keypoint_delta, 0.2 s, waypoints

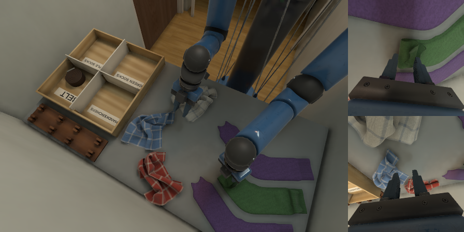R 0 610 270, -21 93 -31, 82 0 -57, 32. L 179 678 45, 12 98 -17, 55 -21 -81, 39. Base. Camera 731, -4 93 37, 100 4 0

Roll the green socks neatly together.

R500500500 L500510500500499500500499500 B500500500
